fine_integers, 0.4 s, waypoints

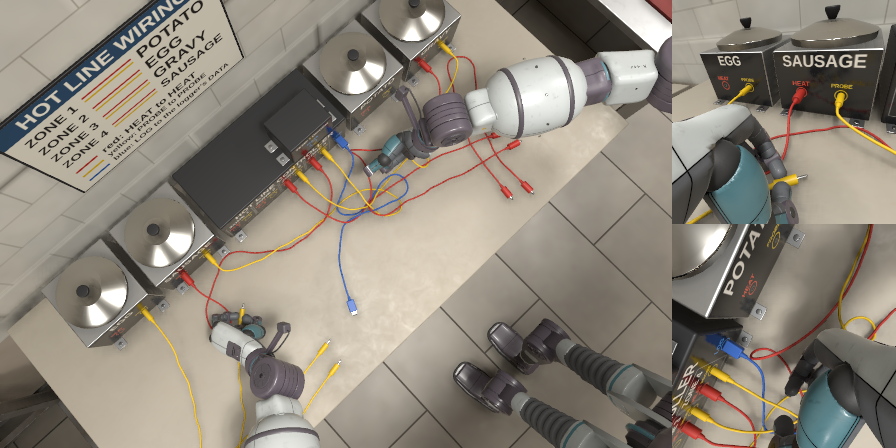R 740 -24 88, 21 87 -45, 5 -47 -88, 14, tips 24 34 133, 26 83 135, 9 54 93. L 738 420 -2, 28 -30 -91, -81 -58 -6, 0, tips 25 -44 131, 27 -69 134, 9 -54 82. Base. Camera 558 253 1260, 13 -12 -98, -73 -68 -2
73962,-2405,8779,-20436,828,-2535,1397,2416,3387,13342,2559,8258,13540,858,5390,9252,73763,42031,-180,26099,-13575,5949,0,2528,-4406,13138,2739,-6915,13439,901,-5383,8190,0,0,0

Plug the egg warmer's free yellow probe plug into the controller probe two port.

74063,-2350,8736,-20443,832,-2527,1386,2407,3397,13346,2551,8252,13543,859,5395,9219,73749,42196,234,26149,-13553,5946,0,2651,-5997,12407,3054,-5273,12511,900,-5485,7955,4,6,1
